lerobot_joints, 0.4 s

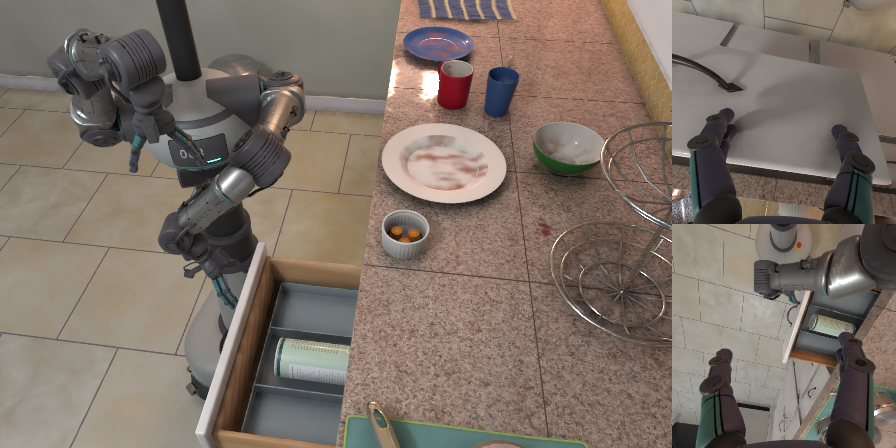R joints 150 -8 41 44 -15 -108 -55, 325 -23 449, 0 0 -100, 0 100 0, 83, tips 0 -50 96, 8 49 97, -8 49 97. L joints 103 -11 51 91 -86 -83 82, 306 34 96, 22 53 -82, -96 29 -7, 80, tips 0 46 96, 8 -45 97, -8 -45 97. Torso joints 285. Camera 990 117 970, -68 12 -73, 19 98 -2
{"right_j1.pos": 149.7, "right_j2.pos": -7.8, "right_j3.pos": 41.5, "right_j4.pos": 43.8, "right_j5.pos": -15.0, "right_j6.pos": -107.5, "right_j7.pos": -54.7, "right_grip.pos": 100, "right_thumb_x.pos": 0.0, "right_thumb_y.pos": -49.8, "right_thumb_z.pos": 96.1, "right_index_x.pos": 7.6, "right_index_y.pos": 49.0, "right_index_z.pos": 96.9, "right_middle_x.pos": -7.6, "right_middle_y.pos": 49.0, "right_middle_z.pos": 96.9, "left_j1.pos": 103.3, "left_j2.pos": -11.3, "left_j3.pos": 51.2, "left_j4.pos": 91.2, "left_j5.pos": -85.7, "left_j6.pos": -82.9, "left_j7.pos": 81.6, "left_grip.pos": 96, "left_thumb_x.pos": 0.0, "left_thumb_y.pos": 46.2, "left_thumb_z.pos": 95.9, "left_index_x.pos": 7.6, "left_index_y.pos": -45.2, "left_index_z.pos": 96.7, "left_middle_x.pos": -7.6, "left_middle_y.pos": -44.8, "left_middle_z.pos": 97.0, "t1.pos": 284.6}

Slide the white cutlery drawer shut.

{"right_j1.pos": 149.6, "right_j2.pos": -7.9, "right_j3.pos": 41.4, "right_j4.pos": 43.4, "right_j5.pos": -15.0, "right_j6.pos": -107.7, "right_j7.pos": -54.7, "right_grip.pos": 100, "right_thumb_x.pos": 0.0, "right_thumb_y.pos": -49.8, "right_thumb_z.pos": 96.1, "right_index_x.pos": 7.6, "right_index_y.pos": 49.0, "right_index_z.pos": 96.9, "right_middle_x.pos": -7.6, "right_middle_y.pos": 49.0, "right_middle_z.pos": 96.9, "left_j1.pos": 103.7, "left_j2.pos": -8.3, "left_j3.pos": 37.9, "left_j4.pos": 93.8, "left_j5.pos": -93.4, "left_j6.pos": -85.7, "left_j7.pos": 84.8, "left_grip.pos": 96, "left_thumb_x.pos": 0.0, "left_thumb_y.pos": 46.8, "left_thumb_z.pos": 96.4, "left_index_x.pos": 7.6, "left_index_y.pos": -46.0, "left_index_z.pos": 96.7, "left_middle_x.pos": -7.6, "left_middle_y.pos": -45.7, "left_middle_z.pos": 96.0, "t1.pos": 284.3}
